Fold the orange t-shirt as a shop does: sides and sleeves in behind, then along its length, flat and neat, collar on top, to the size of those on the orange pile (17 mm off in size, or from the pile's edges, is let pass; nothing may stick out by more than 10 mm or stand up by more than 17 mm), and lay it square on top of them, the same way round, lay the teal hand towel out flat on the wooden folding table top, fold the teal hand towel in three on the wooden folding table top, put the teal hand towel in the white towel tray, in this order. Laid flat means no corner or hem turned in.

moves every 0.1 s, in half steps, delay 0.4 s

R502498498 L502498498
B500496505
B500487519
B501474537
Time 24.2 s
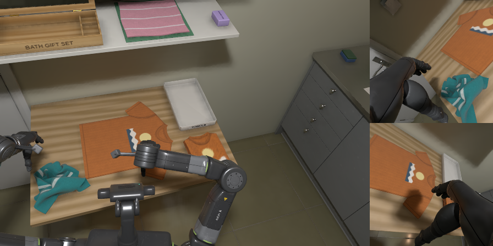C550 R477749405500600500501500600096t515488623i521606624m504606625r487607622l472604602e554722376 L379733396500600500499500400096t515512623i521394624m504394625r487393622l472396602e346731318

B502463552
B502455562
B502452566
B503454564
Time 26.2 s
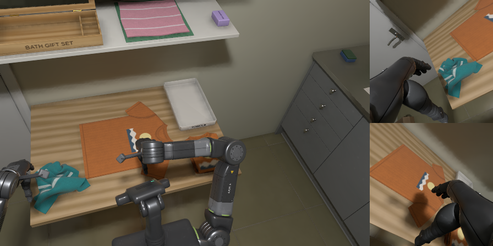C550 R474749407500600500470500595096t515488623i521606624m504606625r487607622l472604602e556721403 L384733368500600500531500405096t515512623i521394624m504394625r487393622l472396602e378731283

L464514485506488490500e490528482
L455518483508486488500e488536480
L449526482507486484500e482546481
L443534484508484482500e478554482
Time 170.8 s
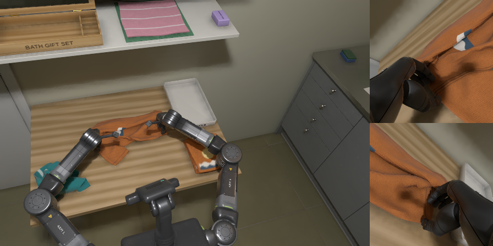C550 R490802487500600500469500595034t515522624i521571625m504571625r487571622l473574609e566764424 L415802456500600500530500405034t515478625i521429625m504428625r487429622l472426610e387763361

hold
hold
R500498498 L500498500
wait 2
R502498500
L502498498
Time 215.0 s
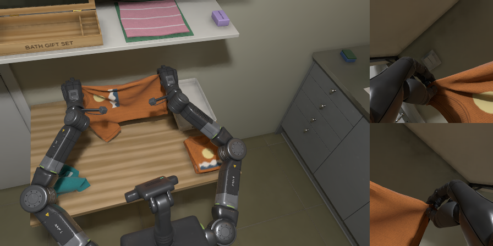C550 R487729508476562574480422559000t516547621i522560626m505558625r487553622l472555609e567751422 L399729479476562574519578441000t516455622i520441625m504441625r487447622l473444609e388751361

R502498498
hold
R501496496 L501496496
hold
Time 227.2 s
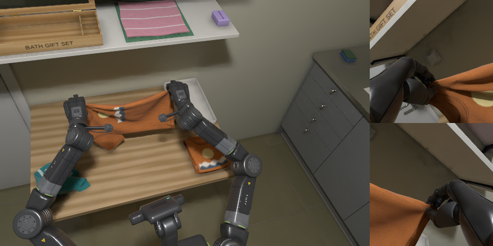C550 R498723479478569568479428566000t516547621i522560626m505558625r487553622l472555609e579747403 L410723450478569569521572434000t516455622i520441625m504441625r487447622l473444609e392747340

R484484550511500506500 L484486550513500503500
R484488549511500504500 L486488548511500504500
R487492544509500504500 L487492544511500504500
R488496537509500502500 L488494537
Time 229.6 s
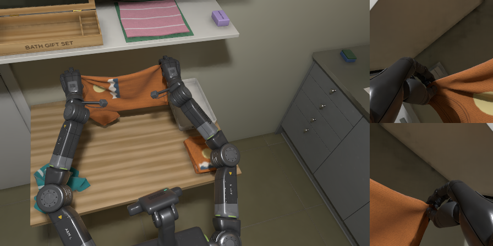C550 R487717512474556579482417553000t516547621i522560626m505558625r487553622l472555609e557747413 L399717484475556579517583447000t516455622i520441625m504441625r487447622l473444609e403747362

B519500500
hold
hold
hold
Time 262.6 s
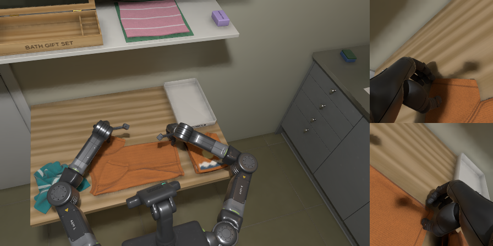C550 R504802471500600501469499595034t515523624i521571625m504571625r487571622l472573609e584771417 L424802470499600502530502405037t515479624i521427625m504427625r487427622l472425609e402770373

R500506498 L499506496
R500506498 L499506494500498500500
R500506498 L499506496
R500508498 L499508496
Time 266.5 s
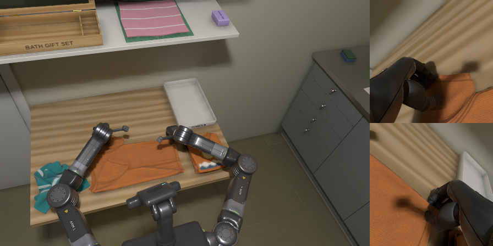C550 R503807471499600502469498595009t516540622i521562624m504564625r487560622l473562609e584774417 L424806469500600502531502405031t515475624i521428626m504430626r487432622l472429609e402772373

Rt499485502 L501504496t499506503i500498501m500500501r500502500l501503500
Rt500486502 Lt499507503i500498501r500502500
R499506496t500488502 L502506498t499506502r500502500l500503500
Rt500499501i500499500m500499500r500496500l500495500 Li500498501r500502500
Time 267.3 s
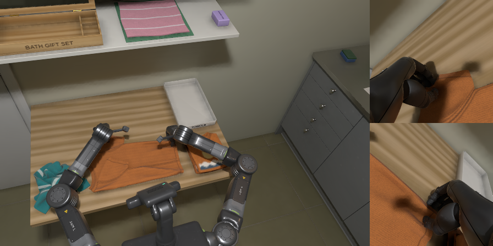C550 R503806471499600502469498595025t515527623i521567625m504567625r487567622l473569609e584773417 L424806469500600502531502405010t516463622i521439624m504437624r487439622l473437609e401773372

Ri500498500r500498500l500498500 Lr500499500
R500502498t500500501r500498500l500498500 Lt500506502m500499501r500496500l500497500
R500504498t500498501i500500501m500499500r500497500l500497500 Lt500507502i500496501m500498501r500494500l500494500
Rt499496502r500497500 Lr500494500l500494500
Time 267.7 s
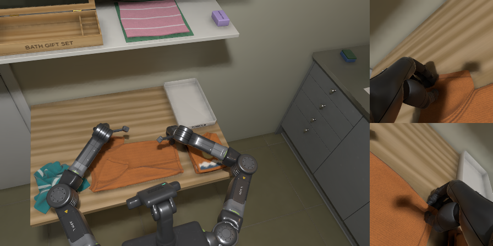C550 R504807471499600501469498595006t516541620i521560623m504563623r487562622l473564609e584774417 L424806469500600502531502405011t515464623i521439624m504437624r487441622l472439609e401773373

R500506498t499494502i500501501m500500501l500498500 L502508498t500507501i500496501m499497500
Rt499493502i500502501 Lt500506501m499499500r500501500l501500500
Lt500505501i501499501m500501500r500501500
Rt499493503i500503501m500501501r500503500l500503500 L500508498t500499500m500501500r500505500l500505500
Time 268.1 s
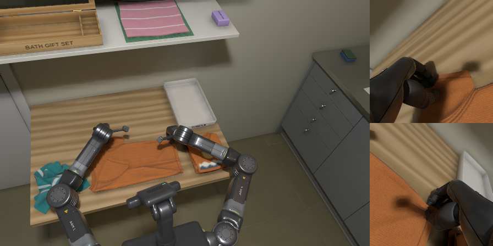C550 R504807471499600502469498595003t516542621i521559624m504561624r487560622l473561609e584774417 L424806469500600502531502405014t515466623i521438624m504436625r487438622l472436609e401773372

Rt499492503i500503501m500502501r500505500l500505500 Lt501493498i500502499m500502499
Ri500502501m500501501r500504500l500504500 Lt501487497i500505499m500503499
Lt502481493i499509497m500505498
Rm500499500r500499500l500499500 Lt502481492i499511496m501506498r500501500
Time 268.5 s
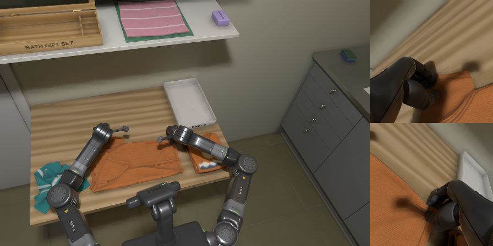C550 R504807471499600502469498595006t516539622i521559624m504561625r487558622l472560609e584774417 L424806469500600502531502405017t515468623i521437625m504435625r487436622l473434609e402773373

R501506496t500497501i500499499r500495500l500495500 Lt502483492i499511496m501506498r500502500l500502500
Rt500504499i500495499m500497499r500494500l500494500
Rt501509497i500493498m500496498 Lr500502500
Rt501510497i500493498 Lt502486494l500502500
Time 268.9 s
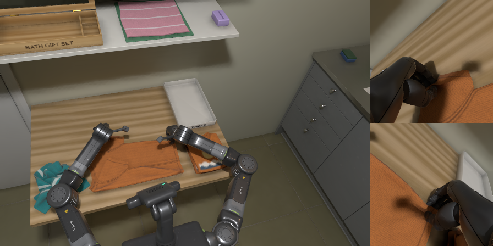C550 R503806471499600502469498595007t516539623i521561625m504561625r487562622l472564609e584774417 L424806470500600502531502405001t516456620i521441624m504440623r487439622l472438609e402773373

Rt502517493i499490496m500495498r500499500l500499500 L499508496t503484492i500513496m500504499
Rr500499500 Lt503483492r500501500
Rt502520491i499487495m500494498l500499500 Li500514496
Rt503521490i499486495m501494498r500499500l500499500 L500508498t503482491m500505498r500502500l500501500
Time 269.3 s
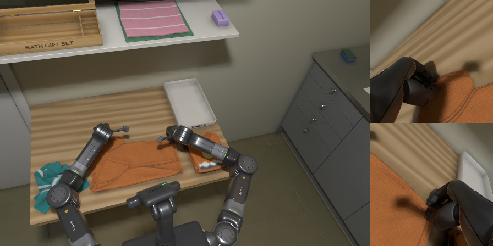C550 R504807471499600502469498595001t516542622i521558624m504558624r487556622l472558609e584774417 L424806469500600502531502405000t516455620i520440624m505442623r487442622l472440609e402773373

R500506500r500498500l500498500 Li499515495
Rt503522489i499485494m501494497 Lt503481491l500502500
Ri499484494m500493497 Lr500501500
Rr500499500 Lm500505499
Ri500484494l500499500 Li500515494r500501500
Rr500499500 Lt503480490i500516494m500506498
Rt503523489 Lr500501500l501501500
hold
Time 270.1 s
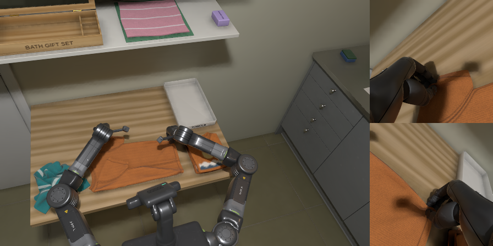C550 R503806471499600502469498595000t516544622i520558625m504556624r487553622l472555609e584774417 L424806469500600503531502405000t515455621i520440625m504443624r487445622l472443609e401773373

hold
R498504498i498484494 L500502498
R498500498500500500500l500499500 L501496496
R500498498i498483493r500499500 L501488496500502500500
R501494496502500500500m500493497 L501480494r500501500
R501490496 L502472491502500502500
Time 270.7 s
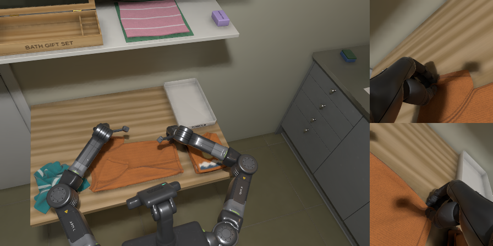C550 R504806471499600502469498595000t516544622i522558625m504556624r487552622l472554609e584774417 L424806469500600502531502405000t516455621i521441625m504444624r487446622l473444609e401773373

R501486496 L504470489t503480490i499517494m500506498
R501486496502502500500 L503470487502500502500
R499488496504502501500 L503472487l500501500
R499488496504500501500t504523488 L503470487502502502500t503479489m501506497
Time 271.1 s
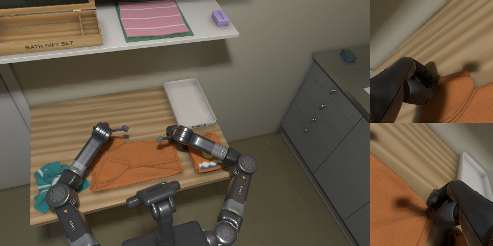C550 R503806471499600503469497595000t515544622i520558625m504555624r487552622l472554609e585774417 L424804469500600502531502405000t516454621i521440625m504444624r487446622l473444609e401772372

R501488496504500501500 L503470485504500501500t503478489i499517493r500501500
R501488494504500501500 L504468481505500503500
R500490492507500503500 L505468474507500503500
R502492491507500503500 L508466472
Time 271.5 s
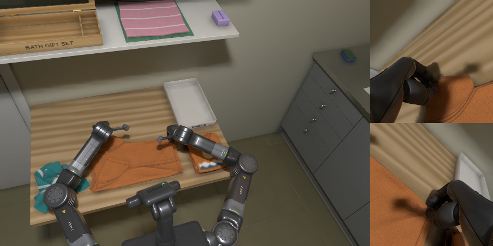C550 R504804470499600504470495595000t515544622i519558625m503555624r487551622l472554609e585773417 L425798467499600504531504405000t516455621i521441625m504445624r487447622l473445609e400770371

R502492491507500503500 L507468468506500501500l500501500
R502492491506500501500 L509470465506500501500e482488481
R502492489506500501500 L508474463507500503500
R503494487509500502500 L508478463507500503500
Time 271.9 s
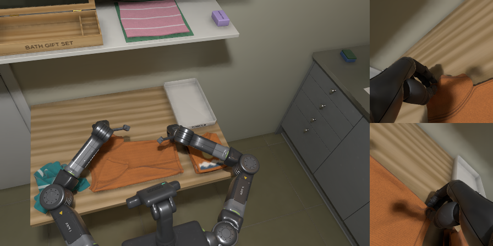C550 R504802470497600508470492595000t515544622i519558625m503555624r487551622l472554609e586772417 L426792463497600508530508405000t516454621i521441625m504445624r487448622l473445609e398768369

R503496487509500502500 L510482461507500503500
R503494487509500502500 L512484459509500502500
R503492487509500502500 L511484457509500502500
R505494485509500502500 L511488455509500502500
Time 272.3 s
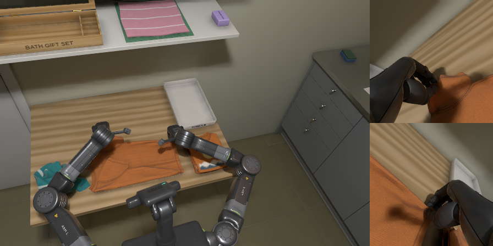C550 R504800468496599512470487595000t515544622i519558625m503555624r487551622l472554609e588772416 L427787457496599512530513406000t516454621i521441625m504445624r487448622l473446609e394765365

R503496485509500504500 L511490455509500502500
R503498485509500504500 L513494456509502502500
R503498487509500502500 L513498456507500503500e481500480
R503500485509500502500 L513506456507500503500e484502481
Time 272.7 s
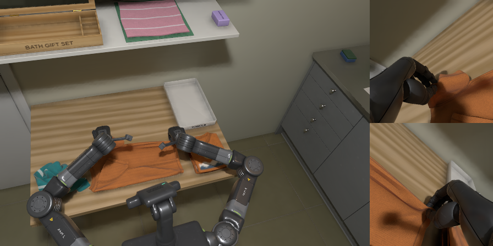C550 R505800466495598518470481594000t515544622i519558625m503555624r487551622l472554609e590773415 L429784450494598518530519407000t516454621i521441625m504445624r487448622l473446609e390765361

R505500485509500502500 L511510457507500503500e484506481
R505502485507500503500 L510514459509500502500e483508479
R503502487507500503500 L510516459509500502500e486512483
R501502487509500502500 L510518461507500503500
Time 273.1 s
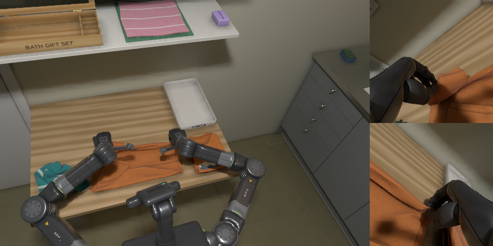C550 R505799464493597524471475592000t515544622i519558625m503555624r487551622l472554609e593774413 L431783443493597523529524408000t516454621i521441625m504445624r487448622l473446609e386766357

R504502489509500502500 L511520465507500503500
R504502489507500503500 L509520467507500503500
R504502491507500503500 L508518470507500503500
R502504489507500503500 L506518472
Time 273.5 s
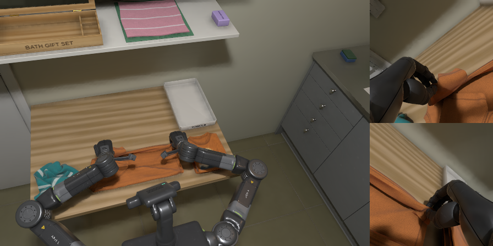C550 R506800462491595529471469591000t515544622i519558625m503555624r487551622l472554609e595775412 L434786434491595529529531409000t516454621i521441625m504445624r487448622l473446609e383767353

R502504491506500501500 L507520476504500501500
R502502491504500501500 L506520478504500501500
R503502493504500501500 L506520478506502501500
R503502493504500501500 L504518481504500501500
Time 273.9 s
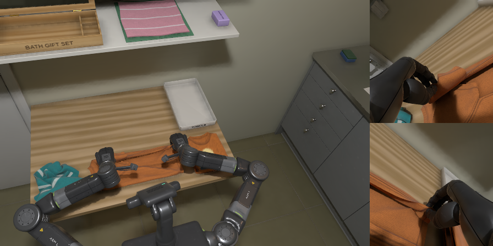C550 R507801460489593534472464589000t515544622i519558625m503555624r487551622l472554609e597776411 L435790428489594534529535411000t516454621i521441625m504445624r487448622l473446609e381770351

R503504493504500501500 L504518483504500501500
R501502494504500501500 L505516485505500503500
R501502496504500501500 L503516487
R501500496
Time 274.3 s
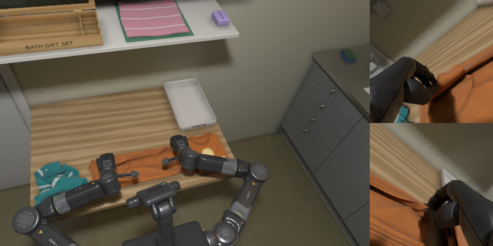C550 R507802459488592537472461588000t515544622i519558625m503555624r487551622l472554609e598777411 L436794425488592537528539412000t516454621i521441625m504445624r487448622l473446609e379772349

L501504496
hold
hold
hold
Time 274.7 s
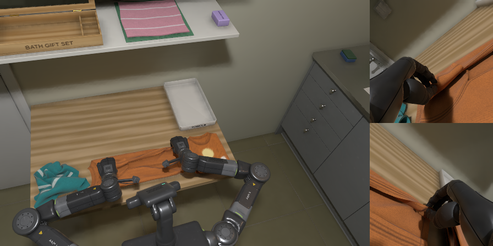C550 R507802458488591540472459587000t515544622i519558625m503555624r487551622l472554609e599778410 L437798422487591539528541413000t516454621i521441625m504445624r487448622l473446609e379775348

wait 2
L500496498
L500498498502500500500
R501498496 L500500498
R501500494502500502500 L502504498504500501500
R502500491 L501506496e500500498
R502502491 L501508496504500501500
R504502491502500500500 L501508496504500501500
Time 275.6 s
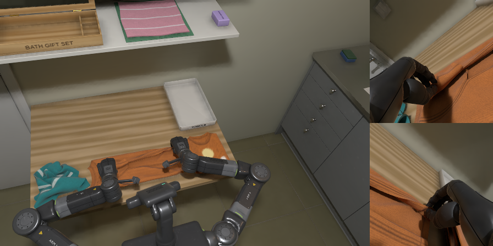C550 R507803458488591540472459587000t515544622i519558625m503555624r487551622l472554609e599778410 L437798422487591539528541413000t516454621i521441625m504445624r487448622l473446609e379775348

R504502491 L501510496504500501500
R504502491502500502500 L501508496504500501500
R502500491 L501506496504500501500
R502500491 L502504498
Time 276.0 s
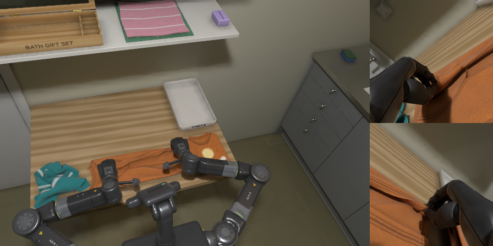C550 R508803457487590541472457586000t515544622i519558625m503555624r487551622l472554609e600779409 L437799422487590542527544414000t516454621i521441625m504445624r487448622l473446609e378775347

L500504498502498502500
hold
hold
hold
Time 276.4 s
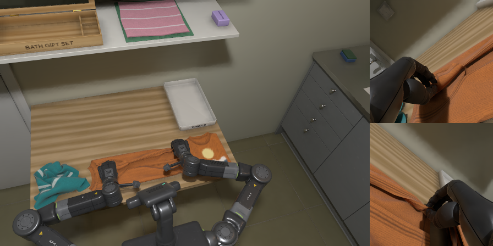C550 R508804456486590542473456586000t515544622i519558625m503555624r487551622l472554609e601779409 L437801422486589544527546415000t516454621i521441625m504445624r487448622l473446609e378777347

R500498498
hold
Rt503521490i501483494m501494498 Lt502481491i499517494l500499500
R502498498t502511495i501489496m501497499r500503500l500502500 L502498498t501491496i499511496m500503499r500498500l500497500
R501498496498500498500t500497501i500497499m501502500r500506500l500506500 L502498498500502498500t499505502i499504499m500498501r500494500l500494500
Rt499491503i499501500m500503501r500507500 L501498496t499510503i499501500m500497501r500494500l500494500
R501498496496498499500t499489503i500502500m500505501r500506500l500506500 L501498496498500498500t499512503i499499500m500495501r500494500l500495500
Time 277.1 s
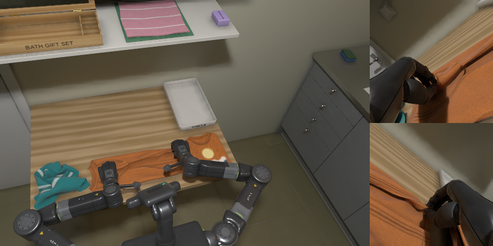C550 R508804455486590542473456586000t515544622i519558625m503555624r487551622l472554609e601779409 L437802422485588545527547416000t516454621i521441625m504445624r487448622l473446609e379778347

R501498496496498499500t499491502i500503500m500503501 L501498496t499510501m500497500r500497500
R503496495495500497500t500495500i500503500m500503500r500503500l501504500 L503496495498500498500t500505500i500497500m500497500r500497500l500497500
R503496493495500497500t500499500 L503496493
R502496491493500497500t500498500i500502500m500503500r500503500l500503500 L502496491496502499500t500502500i500497500m500497500r500497500l500497500
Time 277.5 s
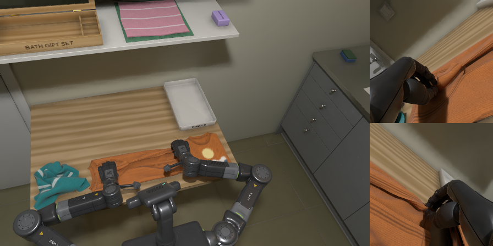C550 R509804455487590541473457586000t516542623i521558625m504556625r487556622l472557609e601779409 L438802422486588545527547416000t516457623i521442625m504444625r487444622l473442609e378778347

R502498491491500498500i500502500m500502500 L502498491493500497500m500498500
R502496491489500496500t500497500i500503500m500503500r500503500l500503500 L502496491491500498500t500503500i500496500m500497500r500496500l500496500
R502496491487500497500 L502496491489500496500
R502492489487500495500t500497500i500503500m500503500r500503500l500503500 L502492489489500496500t500504500i500496500m500496500r500496500l500496500
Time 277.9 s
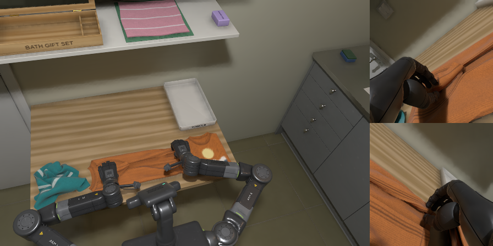C550 R509804454488592538471460587014t515532625i521561625m504561625r487561622l473563609e601778409 L438802421487589543527545415014t515468624i521439625m504439625r487439622l473437609e378778347

R504492489487500495500 L504490489487500497500
R504488489487500495500t500497500i500503500m500503500r500503500l500503500 L504488489487500497500t500503500i500497500m500497500r500497500l500497500
R504484489489500496500t500497500r500503500l500503500 L503486487487500497500m500498500
R502476489489500496500t500497500i500503500m500503500r500503500l500503500 L503482487487500495500t500503500i500498500m500497500r500498500l500497500
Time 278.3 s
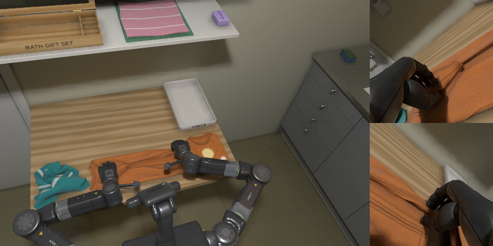C550 R509804453490595531471467590019t515530625i521564625m504564625r487564622l473566609e600777409 L438802419488592538528540413020t515471624i521435625m504436625r487435622l473433609e378777347

R502472489489500496500t501497500i500503500r500503500l500503500 L502476489489500496500m500498500l500498500e502476502
R502468489491500498500t501497500i500503500m500503500r500503500l500503500 L500472492489500496500t500503500i500498500m500498500r500498500l500498500
R504466491491500498500 L499470494489500496500
R505464493493500497500t500498500i500502500m500502500r500502500l500502500 L497468497489500496500i500498500m500498500r500498500l500498500
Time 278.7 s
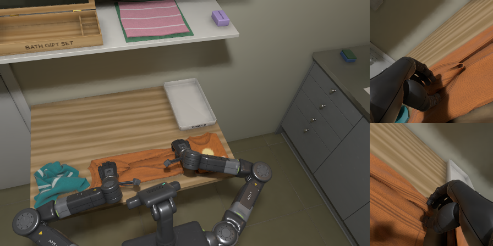C550 R510803451493597524470475592025t515527625i521567625m504567625r487567622l472569609e599775410 L439801417490595531529533410027t515474624i521432625m504432625r487432622l473430609e379774348

R505460495493500497500 L494464499491500498500
R505458495t500498500i500502500m500502500r500501500l500502500 L491460498491500498500t501502500i500498500r500498500
R507458494496500499500i500501500m500501500l500501500 L491462498493500497500i500499500m500499500l500499500
R507460494496500499500i500501500m500501500r500501500l500501500 L491462498493500497500t500502500i500499500m500499500l500499500
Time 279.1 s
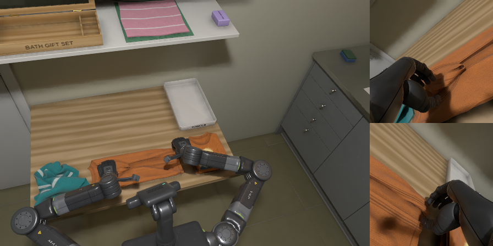C550 R511797449495598516469483594032t515523625i521570625m504570625r487571622l472573609e598772410 L439796415493597523530523407032t515477624i521430626m504430625r487429622l472427609e379770348

R505462497496500499500 L492466500494500499500
R503470497496500499500 L494470499496500499500
R502482498
L498494498
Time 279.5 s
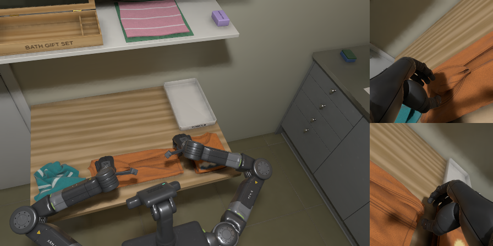C550 R512790448496599513469486594036t515522625i521572625m504572625r487573622l472575609e597768411 L438789415495598517530517406036t515479624i521428626m504428625r487427622l472425609e380766348

hold
hold
L508500507498500498500t500499500i500501500
L513500514493500497500t500498500r500501500l500501500
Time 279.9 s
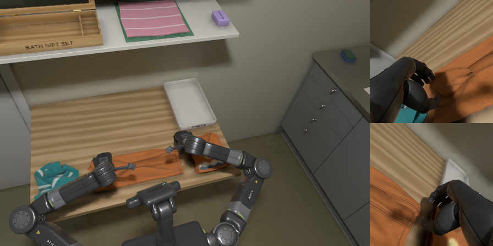C550 R513784447497599510469490595037t515521625i521573625m504573625r487573622l472575609e596765411 L437784415496599514530514406037t515479624i521427626m504427625r487427622l472425609e380764348

R502498500 L519502520491500498500t500499500m500501500
L519502522489500498500t500499500i500501500
L520504524489500498500
L522506524489500496500
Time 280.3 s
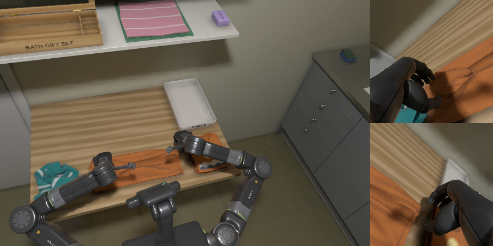C550 R513784447497599510469489595037t515521625i521573625m504573625r487573622l472575609e596765411 L437784416497599513530513406037t515479624i521428626m504427625r487427622l472425609e380764349

L522510524489500496500
L522512524489500496500i500501500r500501500l500501500e524494527
L521514522487500497500m500501500e524498527
L521516522487500495500m500501500l500501500e524502527
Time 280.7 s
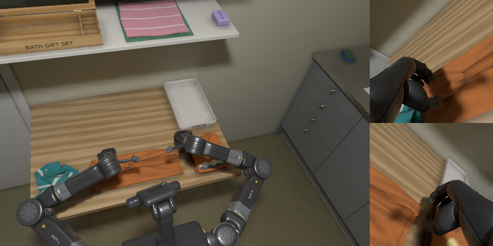C550 R513784448497599510469489595037t515521625i521573625m504573625r487573622l472575609e596765411 L441785420498600505530506405035t515478624i521429626m504428625r487428622l472426609e384763354

L521520520487500495500t500499500m500501500
L521522520487500495500
L520526516487500497500
L519532514487500497500i500501500r500501500l500501500
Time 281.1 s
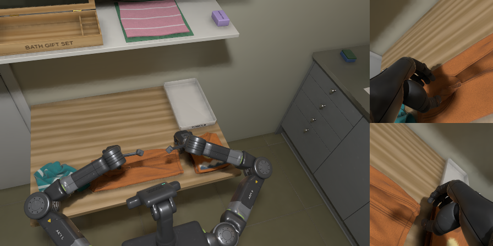C550 R513784448497599510469490595037t515521625i521573625m504573625r487573622l472575609e596765411 L445788425500600498530498405034t515478624i521429626m504428625r487428622l472426609e389763360

L517538511487500497500t500499500m500501500
L514538507487500495500
L510530490
L510520471
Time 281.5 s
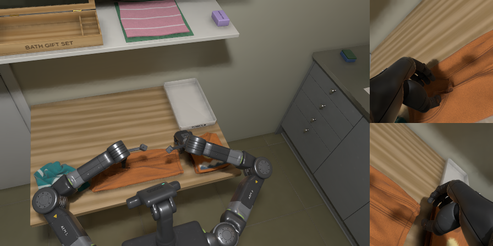C550 R513784448497599510469489595037t515521625i521573625m504573625r487573622l472575609e596766411 L450793429504599487530487406033t515477624i521430625m504429625r487429622l472427609e394764365

L511508457
L512502452
L514496452
L514496452e494492493
